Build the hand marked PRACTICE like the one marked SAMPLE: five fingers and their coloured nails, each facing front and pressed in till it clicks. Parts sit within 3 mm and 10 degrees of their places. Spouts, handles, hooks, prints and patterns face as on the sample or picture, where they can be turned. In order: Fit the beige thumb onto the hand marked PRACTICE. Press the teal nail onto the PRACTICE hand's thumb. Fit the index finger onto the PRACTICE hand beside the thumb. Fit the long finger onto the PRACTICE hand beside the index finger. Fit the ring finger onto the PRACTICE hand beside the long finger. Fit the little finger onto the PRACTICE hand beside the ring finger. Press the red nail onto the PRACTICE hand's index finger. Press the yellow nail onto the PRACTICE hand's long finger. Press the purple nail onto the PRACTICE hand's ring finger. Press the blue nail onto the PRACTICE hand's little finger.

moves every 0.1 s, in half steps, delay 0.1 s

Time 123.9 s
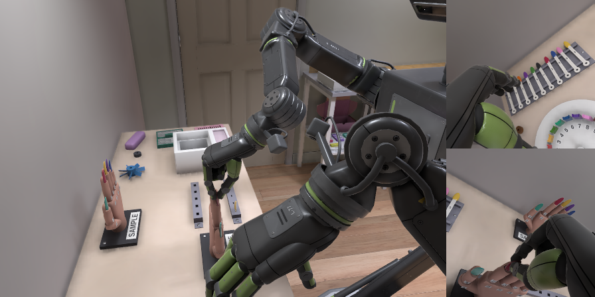C528 R496602382487599498401487504000t516543623i520554626m507545563r490543556l478542551e538533455 L513589314501600501599499514096t515512623i521394624m504394625r487393622l472396602e585586280

R503522505t508536477i506462475
R504524507t505536478i508461474
R506526508
R506528508
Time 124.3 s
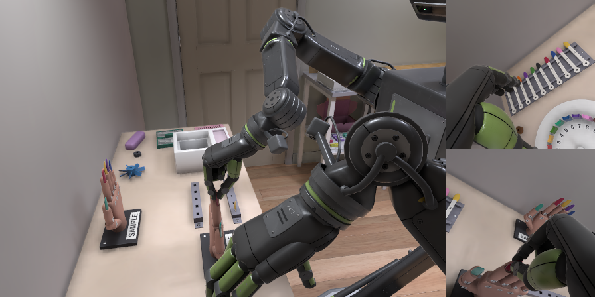C528 R497602382486599497401486504000t514544623i517554626m507545563r490543556l478542551e538533455 L513589313501600501599499514096t515512623i521394624m504394625r487393622l472396602e585586280

R506530508
hold
R504530509
hold
hold
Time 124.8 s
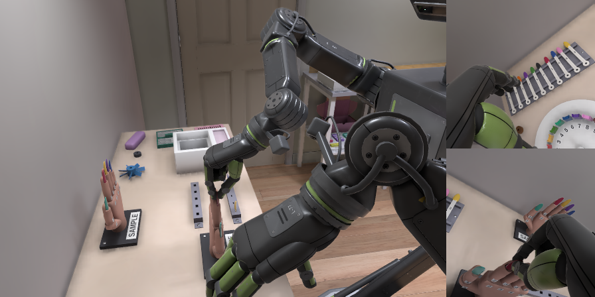C528 R497602382485599497401485504000t514545622i516555626m507545563r490543556l478542551e538533455 L513589313501600501599499514096t515512623i521394624m504394625r487393622l472396602e585586280

R504524507
R504518507
R502512507
R504506507
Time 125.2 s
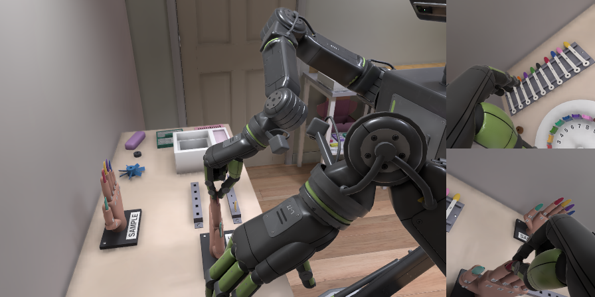C528 R497602382486599497401486504000t514545622i517555626m507545563r490543556l478542551e538533455 L513589313501600501599499514096t515512623i521394624m504394625r487393622l472396602e585586280

R504500507
R505496505
R503494505
hold
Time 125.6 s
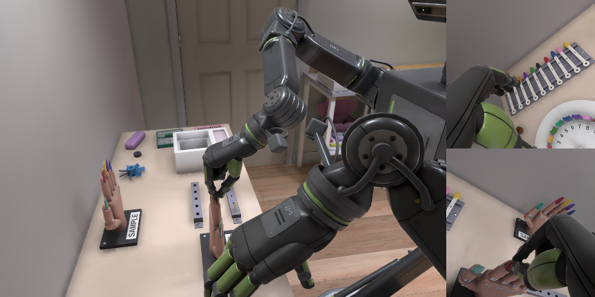C528 R497602382487599498401487504000t514544623i517555626m507545563r490543556l478542551e538533455 L513589313501600501599499514096t515512623i521394624m504394625r487393622l472396602e585586280

hold
R501496504t505528485i506469483r500500499
R499498504t502510496i502489496r500500499
R497498505t500499500i500501500r500500501
R495496505t500497500i500504500r500500501
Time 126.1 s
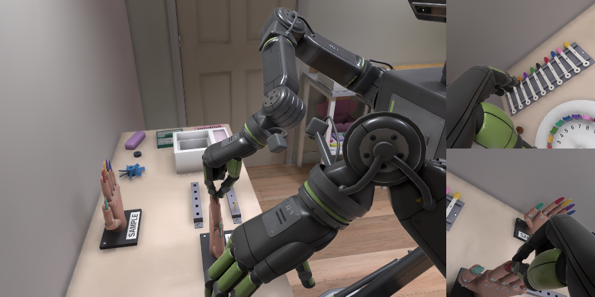C528 R497601382487599498401487504000t514543623i517555626m507545563r490543556l478542551e538533455 L513589314501600501599499514096t515512623i521394624m504394625r487393622l472396602e585586280

R497478505t500496500i499506500
R505458512t500493500i498508500m500498503r500500503l500498504
R528456534t500492500i498505500m500499504r500500504l500499503
R550474561i499502500m500500506r500499504l501498506
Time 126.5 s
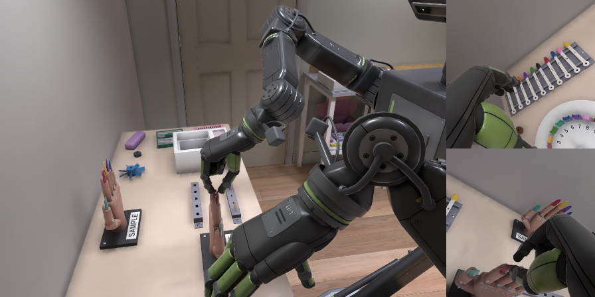C528 R497596384488599498401488504002t514536624i516561626m507544564r490543558l478541553e540530459 L513589314501600501599499514096t515512623i521394624m504394625r487393622l472396602e585586280

R552502578t501497501m500500504r500500504l500500503
R542528582m500498505r500497504l500500503e513498568
R527550578m499498504r500498504l500500502
R514562572m499500505
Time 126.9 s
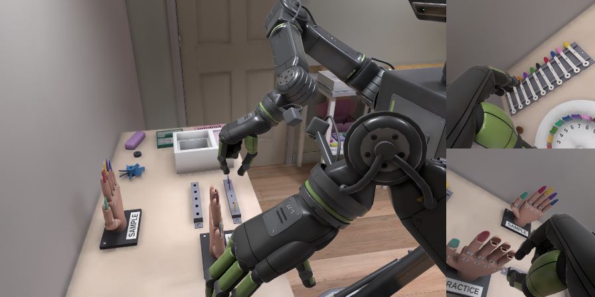C528 R507599400487599498401487504007t515531625i515562626m507543570r490541564l478540557e543529474 L513589314501600501599499514096t515512623i521394624m504394625r487393622l472396602e585586280

R505570568m500500502r500500502
R501574566m500501502l501500501
R501574566
R501574565
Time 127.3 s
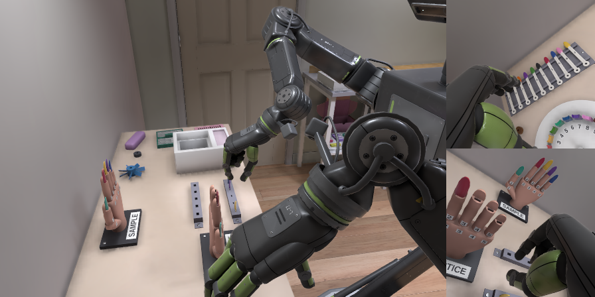C528 R507615415488599498401488504006t515532625i515562626m506543573r490540566l478540558e541538486 L513589314501600501599499514096t515512623i521394624m504394625r487393622l472396602e585586280

R501578558l500499501e492566552
R501578550e491584549
R501570533e491580533
R502556517e492556514
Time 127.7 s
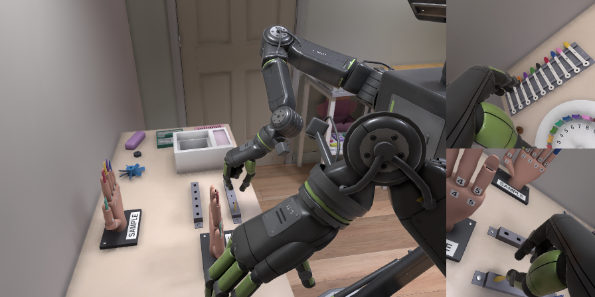C528 R507632426488599498401488504006t515532625i515562626m506543574r490540566l478539560e540554495 L513589314501600501599499514096t515512623i521394624m504394625r487393622l472396602e585586280

R502530507
hold
hold
hold
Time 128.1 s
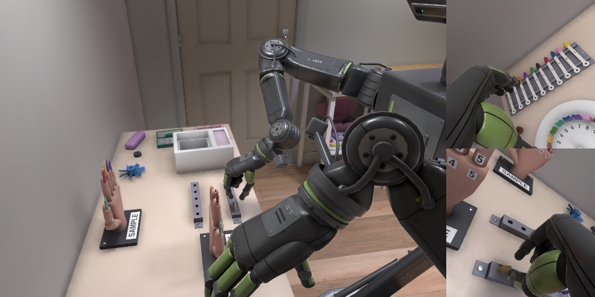C528 R507638428487599498401488504006t515532625i515562626m506543574r490540566l478539560e539557496 L513589314501600501599499514096t515512623i521394624m504394625r487393622l472396602e585586280

R498510499
R496522499499498502500t500506500i501494500
R498524499
R502518501i501494500
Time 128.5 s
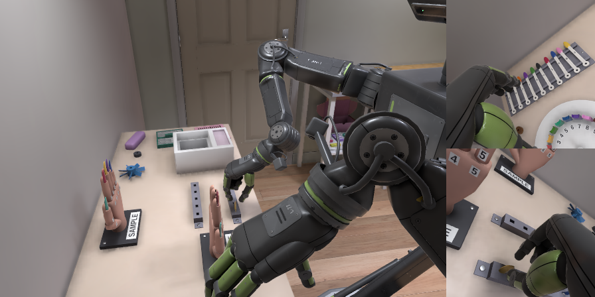C528 R506641427487599498401487503003t515534625i516560626m506543574r490540566l478539560e538560495 L513589314501600501599499514096t515512623i521394624m504394625r487393622l472396602e585586280

R504510501t500505500i501494500
R501502502t500505500i501494500
Rt499505499i500495499
Rt500503498i500495498
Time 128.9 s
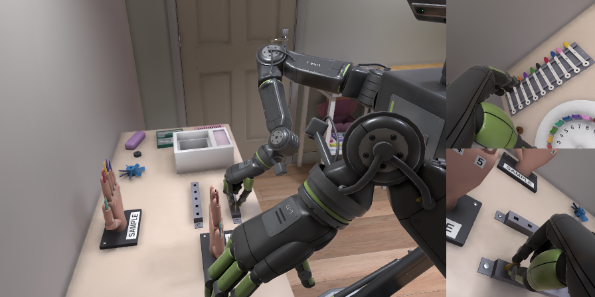C528 R506643427487599498401487503000t515539625i517554626m506543574r490540566l478539560e538561495 L513589314501600501599499514096t515512623i521394624m504394625r487393622l472396602e585586280

Rt501507497i501492497m500500498r500500498l501500498
Rt502513495i502491496m500500497r500500497
Rt502515495m500500497l501501497
Rm500500497r500500497l501500497
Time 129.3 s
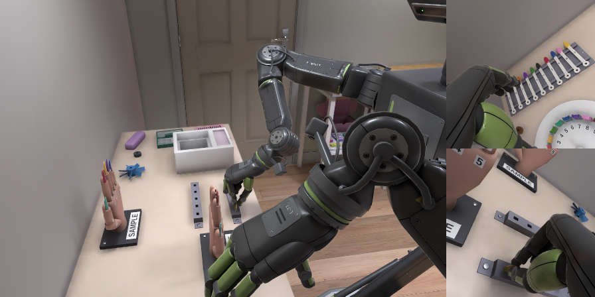C528 R506643427487599498401487503000t515537625i517550625m506544572r490540564l479539558e538561495 L513589314501600501599499514096t515512623i521394624m504394625r487393622l472396602e585586280

R502494501t502514496i501494497m500500497r500500497
R502478501m500500497r500500497l500500498
R500458500
R495432497m500500497r500500497l500500498
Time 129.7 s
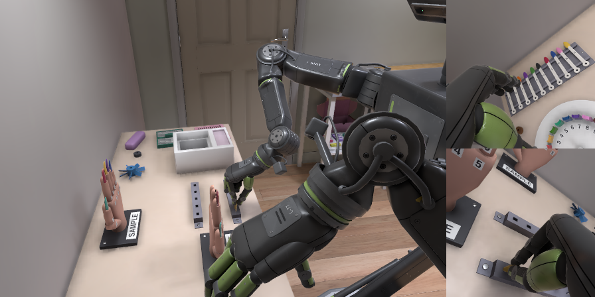C528 R506640427487599498401487503000t515538625i517550625m506544568r490540561l479539555e539558495 L513589314501600501599499514096t515512623i521394624m504394625r487393622l472396602e585586280

R486412490
R473406478m500500497r500501497l500501498
R465408468e506444477
R470410459t502514495m500501498l500501498e503444466
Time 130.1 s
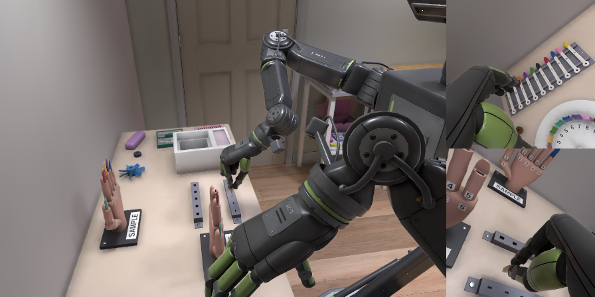C528 R502621424487599498401487503000t515538625i517550625m506544565r490540558l479540553e541547494 L513589314501600501599499514096t515512623i521394624m504394625r487393622l472396602e585586280

R479408453
R491408450m500501498r500501499l500501499
R498410446
R500418438
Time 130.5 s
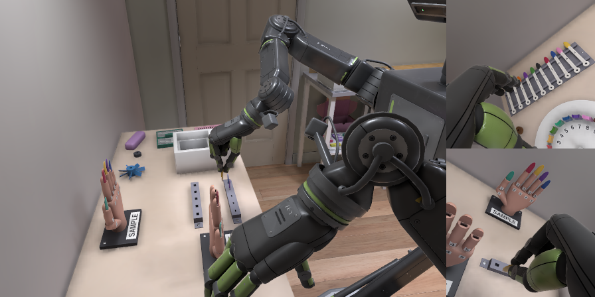C528 R498604414487599498401487503000t515538625i517550625m506545564r490541557l478541551e542539488 L513589314501600501599499514096t515512623i521394624m504394625r487393622l472396602e585586280

R502428430r499501499
R503454418
R503482412e488486412
R495510432
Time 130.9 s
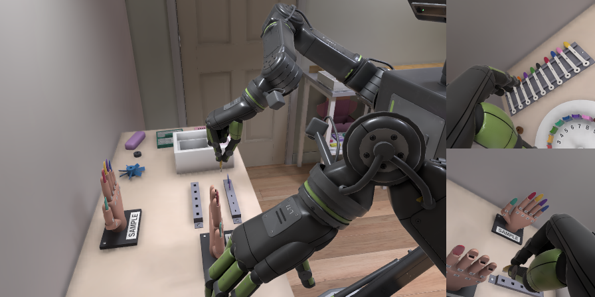C528 R498589396487599498401487503000t515538625i517550625m506545563r490542556l478541551e541531469 L513589314501600501599499514096t515512623i521394624m504394625r487393622l472396602e585586280

R489526462
R493522488
hold
hold
